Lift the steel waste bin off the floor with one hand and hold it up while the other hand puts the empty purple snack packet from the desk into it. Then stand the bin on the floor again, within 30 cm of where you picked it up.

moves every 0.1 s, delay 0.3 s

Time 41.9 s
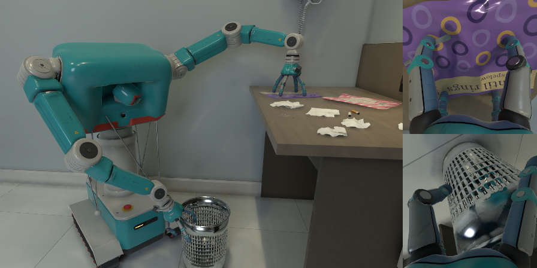C518 R483671473548587513584450523078t500455623i595500610m500545623r405500609e404580447 L600544541501600500428501430126t500573623i573500623m500427623r427500623e539482580

hold
hold
hold
R498498500t500505500i501500499m500495500r499500499 L499501501t500495500i494500500m500506500r505500500
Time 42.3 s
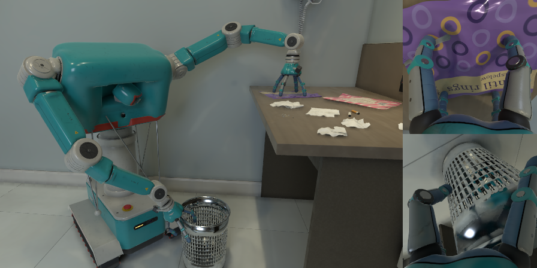C518 R483671473548587514584450523078t500455623i595500610m500545623r405500609e404580447 L600543541501600500428500430126t500573623i573500623m500427623r427500623e538482580

R497498500 L499503501
R496499501500499500500t500505500 Lt500495500r505500500
R495499502t500505500i502500498m500495500 L500502501t500495500i493500500m500506500r506500500
R495499501t500505500m500495500 Lt500494501i492500501m500507501r507500501
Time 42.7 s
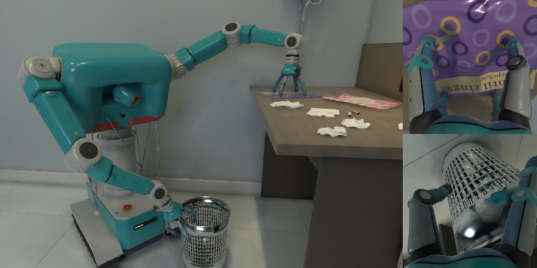C518 R483671473548587513584450523077t500455623i595500610m500545623r405500609e403580446 L600544541501600500428500430126t500572623i573500623m500427623r428500623e538482580

R497499500t500505500m500495500 Li492500501m500508501r507500501
Rt500505500m500495500 Lt500495501i492500501m500508501r507500501
Rt500505500m500495500 Li492500501
Rt500505500m500495500 Li492500501m500507501r506500500
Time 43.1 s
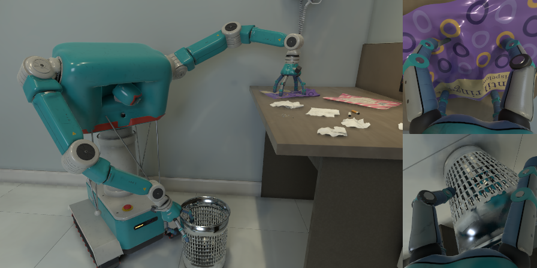C518 R481671473548587514583450524064t500462623i594500611m500539623r405500610e402581445 L600544541501600500428501430123t500568622i568500622m500432622r433500623e539482580

Rt500506500m500495500 Lt500496500i492500501m500507501r506500500
Rt500506500m500495500 Lt500496500i492500501m500507501r506500500
Rt500506500m500495500 Lt500495500i492500501m500507501r507500501
R499498500500499499500t500506500m500495500 Lt500495501i492500501m500507501r507500501
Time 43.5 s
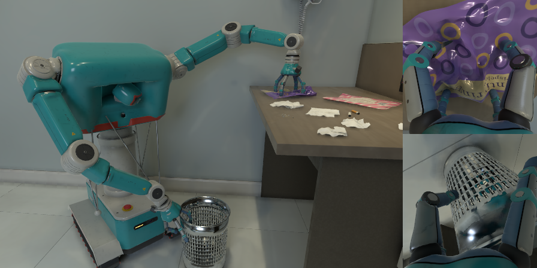C518 R481671473548587514583450524053t500468623i594500611m500534623r405500610e401581445 L600544541501600500428501430116t500566623i563500622m500437622r436500623e539482580

Rt500506500m500495500 Li492500501m500507501r507500501
R500499500500500500500t500506500m500495500 Lt500496501m500507501
R500499501t500506500m500495500 Lt500495500i493500501m500507501r506500501
Rt500505500m500495500 Li493500501r506500501
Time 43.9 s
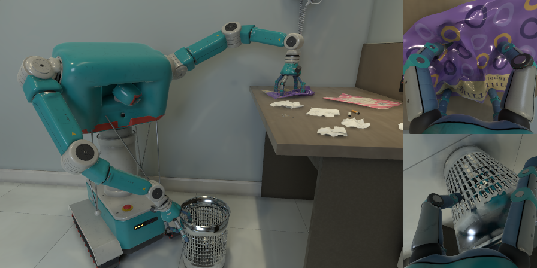C518 R481671473548587514583450524040t500475623i594500611m500528623r405500610e401581445 L600544541501600500428501430108t500562623i560500622m500440622r440500623e538482580

R500499500t500505500m500494500 Lt500495500
Rt500505500m500494500 Lt500496500m500506500r506500500
Rt500505500m500494500 Lt500496500r501500500
Rt500506500m500494500 Lt500496500i494500500m500506500
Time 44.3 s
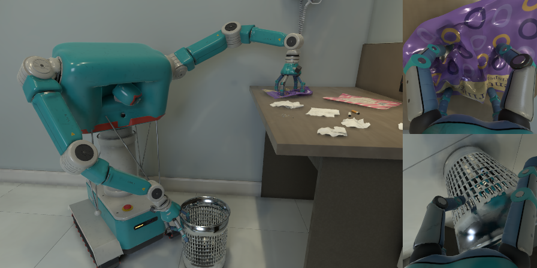C518 R480671473548587514583450524028t500482623i594500611m500523623r405500610e401581445 L600543541501600500428501430101t500559623i556500623m500444623r442500623e538482580

Rt500506500m500494500 Lt500496500i499500500m500506500
Rt500501500m500494500 Lt500496500m500506500
Rm500494499 Lm500506500
Rt500499499m500494499 Lt500497501m500506501
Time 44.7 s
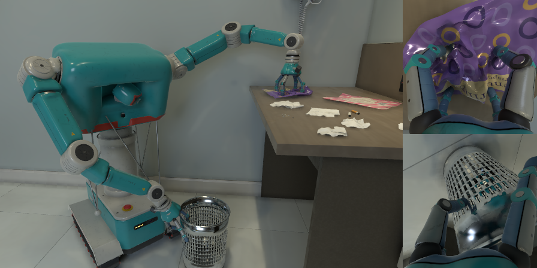C518 R481671473548587514583450524016t500487624i594500611m500517624r405500610e401581445 L600543541501600500428501430094t500555623i555500623m500447623r443500623e538482580

Rm500494499 Lm500507501
Rm500495500 Lt500497500
Rm500495500 Lt500501500
Rm500495500
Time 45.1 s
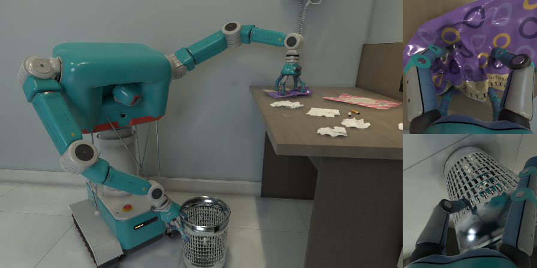C518 R481671473548587514583450524009t500488624i594500611m500510623r405500610e401581445 L600543541501600500428501430089t500552623i555500622m500450622r443500623e538482580

Rt500508496i501500499m500491494r499500499 Lt500502500
Rt500518489i499500501m500478482r502500501
Rt500526480i497500503m500468467r504500503 Lt500495500i490500501m500509500r509500501
Rt500525480i495500504m500468466r506500505 Lt500481499i471500498m500527496r529500498
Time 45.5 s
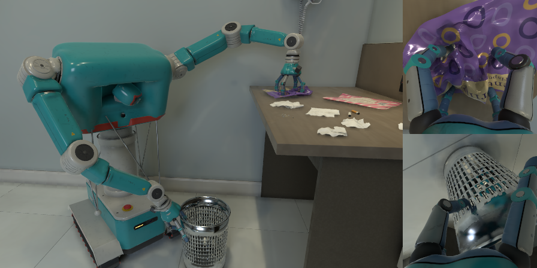C518 R481671473548587514583450524004t500488623i594500611m500505623r405500610e401581445 L600543541501600500428501430088t500553623i555500623m500451623r443500623e538482580

Ri494500504m500467466r505500504 Lt500468494i454500489m500542486r546500490
Rt500523483i495500504r503500502 Lt500465491i451500484m500543482r549500485
Ri495500504r502500502 Lt500467487i457500480m500535481r544500480
Ri494500504r502500501 Lt500472487i464500481m500525487r534500482
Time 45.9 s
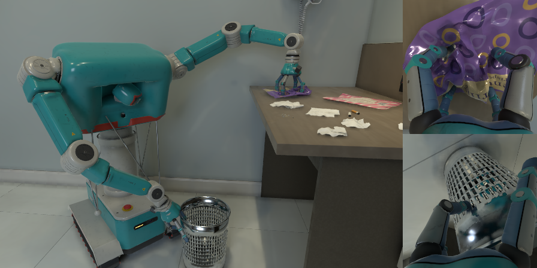C518 R480671473548587514583450524000t500492621i591500613m500503621r411500615e401581445 L600543541501600500428501430079t500550623i551500623m500458623r447500623e538482580

Ri497500502r502500501 Lt500477490i473500486m500516494r529500485
Lt500483493i481500492m500511499
Ri499500500 Lt500485494i481500491m500511499r523500488
Lt500485493i479500488m500512496r523500486
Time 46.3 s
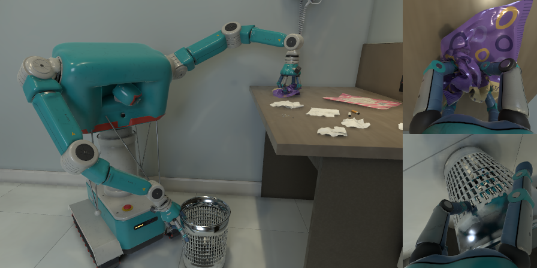C518 R481671473548587514583450525000t500492621i585500617m500503621r414500617e401581445 L599544542500600500428500430008t500519616i512500613m500498608r480500617e539482580

Lt500485492i477500485m500514493r524500485
Ri496500502 Lt500484491i476500484m500515492r525500483
Lt500483490i475500482m500516490r525500482
R500494500i495500503 Lr526500481
R500487500 Lt500482489i474500481m500517489
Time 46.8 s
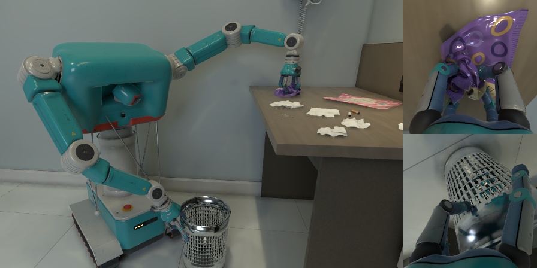C518 R481671473548587514583450525000t500493621i582500619m500503621r420500621e401581445 L600544541500600500428500430000t500512617i511500617m500500611r488500618e539482580

R500479500 Lt500482488i473500480m500518488r527500480
R500472501
R500463501 Lt500481487
R502455501 Li472500479m500519487
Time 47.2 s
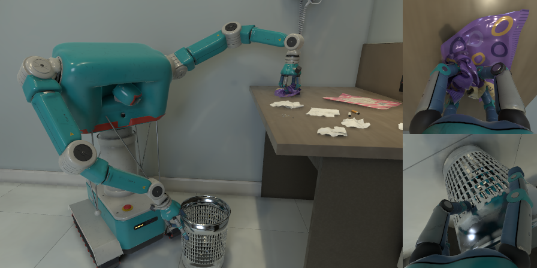C518 R480668473547587514584451525000t500492621i578500621m500503621r420500621e401580443 L600544541500600500428500430000t500512619i511500618m500500612r488500618e539482580

R504451502e499487478
R505448503e503485480 Lm500519486r528500478
R507446505e506484483 Lt500480486i472500478
R508447506e508484486 Lm500520485
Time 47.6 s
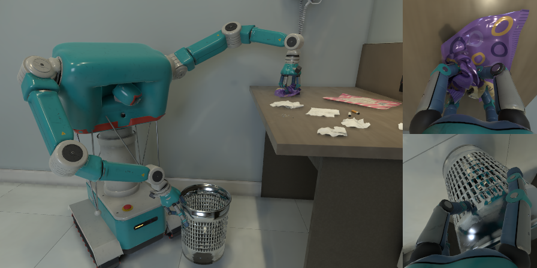C518 R481652473547587514584451525000t500492621i577500622m500503621r420500621e398577435 L600544541500600500428500430000t500512619i511500618m500500613r488500619e539482580

R509447506500499498500e511482488
R509446506e513481489 Li471500478
R509446506
R509447506
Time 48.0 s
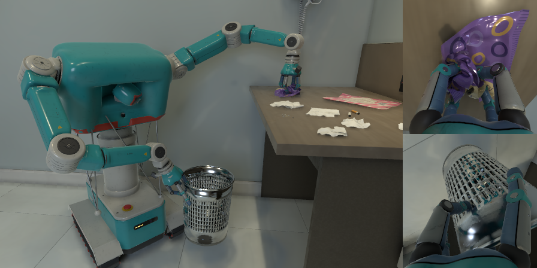C518 R484630475547587514584451525000t500492621i577500622m500503621r420500621e401570427 L600544541500600500428500430000t500511619i511500619m500500613r488500619e539482580

R509447506501499499500 L498496500500500499500
R508447506 L497488500501500498500i471500477
R508448506 L495474499501500495500r529500477
R507451506e515476498 L492460497501500492500t500479485i470500476m500521484
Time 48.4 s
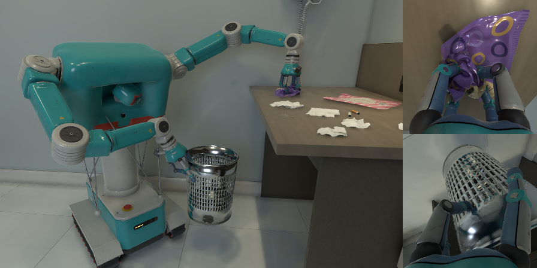C518 R488607478547587514583451525000t500492621i577500622m500503621r420500621e407561423 L600544541501600500428501430000t500512620i511500619m500500613r488500619e539482580

R506458505e513478498 L487447493501501491500m500521483r529500475
R505464503 L480444490501503490500r530500475
R503472503 L472451486500507489500t500478484i469500475m500522482r530500474
R502478503500499498500 L463466481499510490500
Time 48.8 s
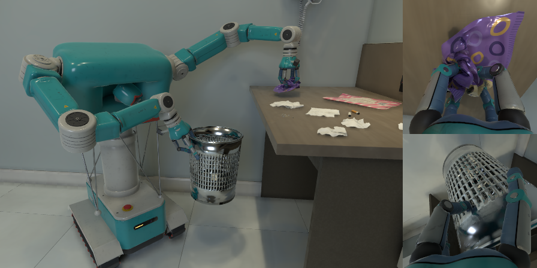C518 R492587480547587515583451526000t500492621i577500622m500503621r420500621e415551422 L598534541508600502429507430000t500511620i511500620m500500614r488500621e537481585

R502488501 L459483476499512492500
L454484472498514492500t500477483i469500474r530500473
L449483470496515493500m500523481
L451490470495514496500r531500473
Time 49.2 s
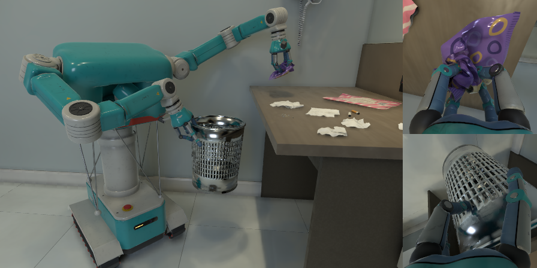C518 R493577481546587515583451527000t500492621i577500622m500503621r420500621e419545422 L587519535524597500424519438000t500511621i511500620m500501615r489500621e536484593

R499498500501500498500 L451495470495514498500
R498497500501500497500 L449498470494515500500i468500473
L450504470492514503500m500523480
Ri501500499m500467465 L456514475493513506500
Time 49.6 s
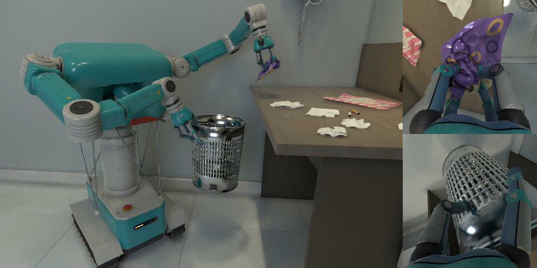C518 R494576481547587515583451527000t500492621i577500622m500503621r420500621e419544422 L569515523532594491415524453000t500511621i511500620m500501615r488500621e538491595

L458518476493513508500
L460519477492512509500
Ri499500500 L461520478492512509500
L460521478492512510500m500522481
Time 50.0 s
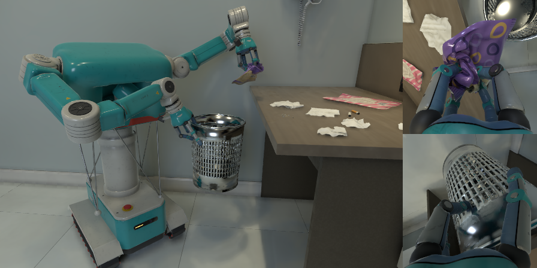C518 R493576481548587515582450527000t500492621i577500622m500503621r420500621e419544422 L549519511525594475406517469000t500511621i511500620m500501615r489500621e536487594

L462519479492511509500e497489493
L466518481493510508500e497488490
L471513484494508507500e497488490
L478509488495506505500e497491491
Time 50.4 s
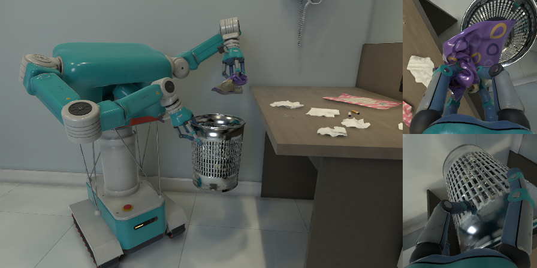C518 R493576481548587515583450527000t500492621i576500621m500503621r420500621e419544422 L532528500507592462401502485000t500512621i511500620m500501614r489500621e535483593

L487504494497504503500e499496494
L495501498m500522482
hold
hold
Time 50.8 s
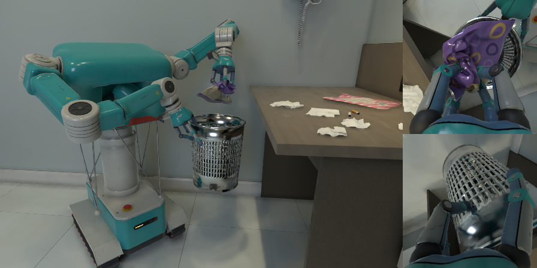C518 R493576481548587515582450527000t500492621i576500621m500503621r420500621e419544422 L521534494495589455400493496000t500512621i511500620m500501614r489500621e533478590

hold
L500507500500504498500
L500518500500509496500
L500526499501512495500
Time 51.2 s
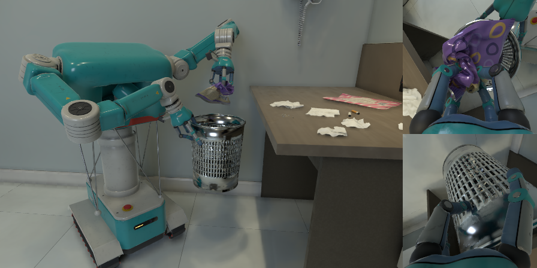C518 R493576481548587515582450527000t500492621i576500621m500503621r420500621e419544422 L520535494494589455400492497000t500512621i511500620m500501614r489500621e533477589

L500531499501513494500
L499535498501513493500
L500538498501511494500
L500538498501508496500e501494466
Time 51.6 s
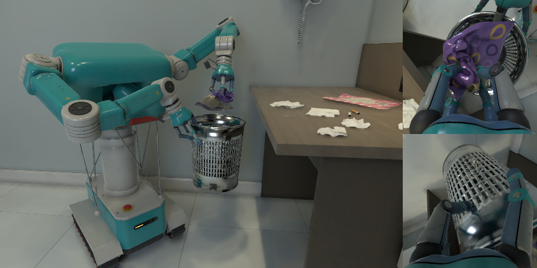C518 R493576481548587515582450527000t500492621i576500621m500503621r420500620e419544422 L521544493494590457401498510000t500512621i511500620m500501614r489500621e533476586

L500538499502505498500e505502466
L500535499502503499500e509509471
L500533499501502499500e511514478
L500528499501501499500e510515483
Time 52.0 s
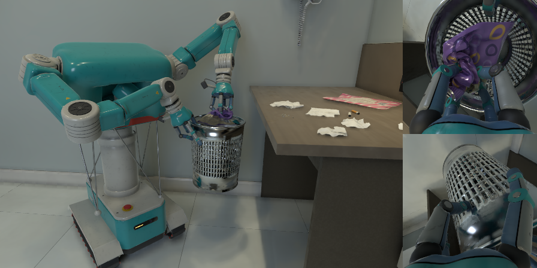C518 R493576481548587515582450527000t500492621i576500621m500503621r420500620e419544422 L521561492495591460403505525000t500512621i511500620m500501614r489500621e533471575

Rt500522484i499500500m500467464 L500523499501501499500e508514486
L500516499e506511490
L500512499500501499500e504511489
L500506500
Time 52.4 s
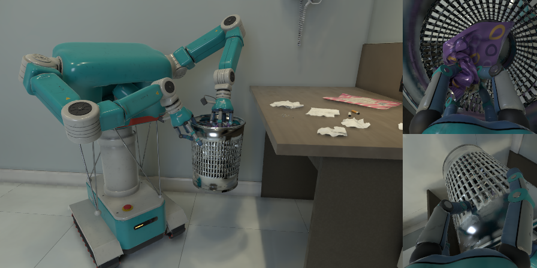C518 R493576481548587515583450527000t500492621i576500621m500503621r420500620e419544422 L520575491494592462404506528000t500512621i511500620m500501614r489500621e537476564

L500503500
hold
hold
Lt500477483i469500474m500521483r530500474
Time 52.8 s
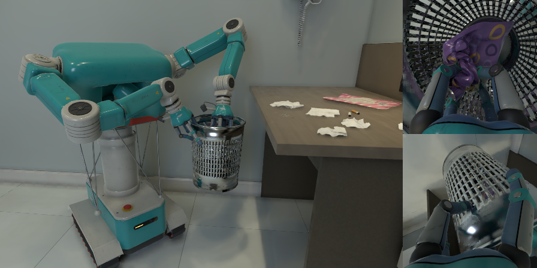C518 R493576481548587515582450527000t500492621i575500622m500503621r420500620e419544422 L521580490495593463405506529000t500512621i511500620m500501614r489500621e539480561

Lt500488491i480500485m500509494r519500485
Lt500511500i507500500m500481507r492500499
Lt500527502i528500503m500461509r472500502
Lt500531503i533500503m500456510r467500503
Li531500502m500455504r468500502
Lt500510500i518500500m500477500r483500500
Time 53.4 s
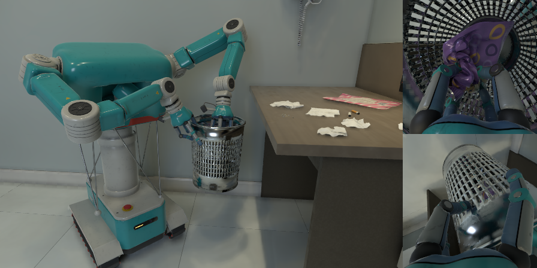C518 R493576481548587515582450527000t500492621i575500622m500503621r419500620e419544422 L521581490495593463405506529000t500512620i511500620m500501614r489500620e539480560

Lt500502500m500493500r495500500
Li501500500m500503500r502500500
Li497500500
hold
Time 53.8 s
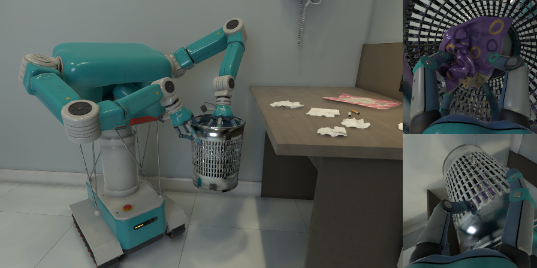C518 R493576481548587515582450527000t500492621i575500622m500503621r419500620e419544422 L521581490495593463405506529074t500542623i543500623m500455623r456500623e539480560

Lm500502500
hold
Lt500504500i504500500m500496500r496500500
Lt500513500i513500500m500487500r487500500
Lt500517500i517500500m500483500r483500500
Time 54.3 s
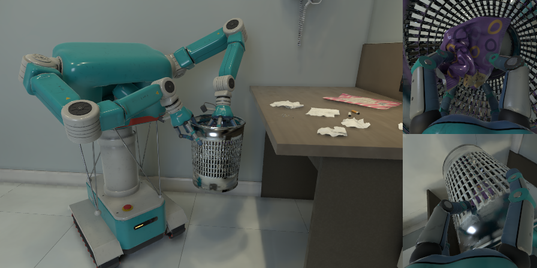C518 R493576481548587515582450527000t500492621i575500622m500503621r419500620e419544422 L521581490495593463405506529071t500542623i542500623m500458623r458500623e539480560

hold
hold
hold
hold
hold
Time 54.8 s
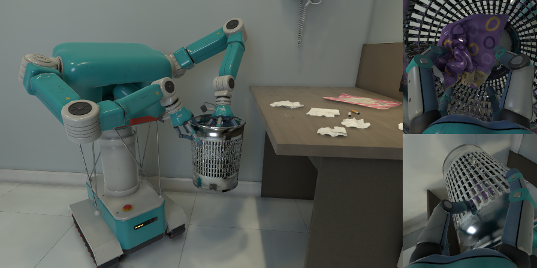C518 R493576481548587515582450527000t500492621i575500622m500503621r419500620e419544422 L521581490495593463405506529100t500557624i556500623m500444623r444500623e539480560

hold
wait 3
L498485502e502503516
L498470503499500500500e501502530
L498458505498500500500e498500537
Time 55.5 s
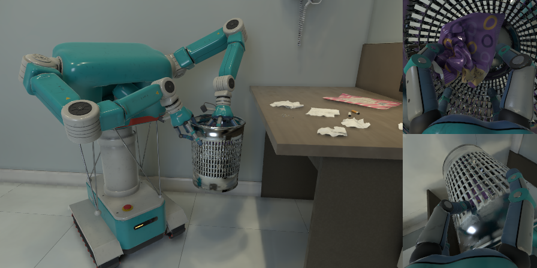C518 R493576481548587515582450527000t500492621i575500622m500503621r419500620e419544422 L521581490495593463405506529105t500559623i559500623m500441623r441500623e539480560

L498453505498500500500
L498450505498500500500
L498452505
L498457504499500501500
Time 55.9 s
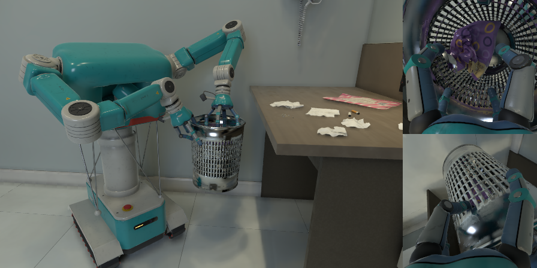C518 R493576481548587515582450527000t500492621i575500622m500503621r419500620e419544422 L520567492495592461405507529105t500559623i559500623m500441623r441500623e539481571

L499465503
L499480502499500500500
hold
hold
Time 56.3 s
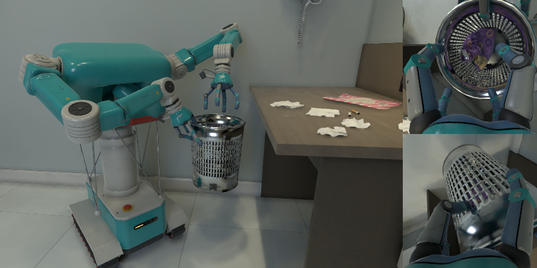C518 R493576481548587515582450527000t500492621i575500622m500503621r419500620e419544422 L520548494494591459404507528105t500559623i559500623m500441623r441500623e537482584

hold
R498505500
R496516498 L500498501
R494527497501501498500
R493534496
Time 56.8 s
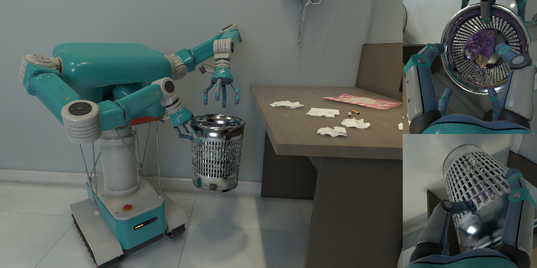C518 R493576481548587515582450527000t500492621i575500622m500503621r419500620e419544422 L520545494494591458404507528105t500559623i559500623m500441623r441500623e537483586

R491542495
R490547494
R489549495e482522502
R490548495501501499500
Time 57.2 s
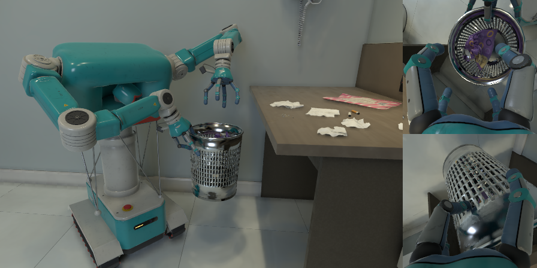C518 R491588480548586515582449526000t500492621i575500622m500503621r418500620e414551422 L520545494494591458404507528105t500559623i559500623m500441623r441500623e537483586

R490547494
R490548494
R490548495
R490548495500501498500
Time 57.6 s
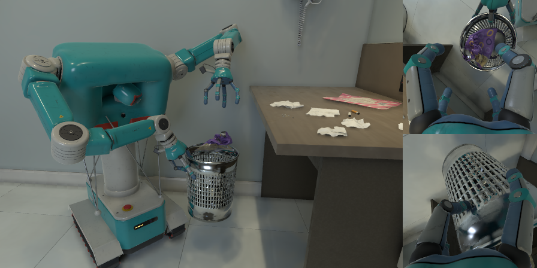C518 R487610478548586515583450525000t500492621i575500622m500503621r418500620e407561423 L520545494494591458404507528105t500559623i559500623m500441623r441500623e537483586

R491548495
R492548496e493515514
R494546497e497513516
R496543498e499514519
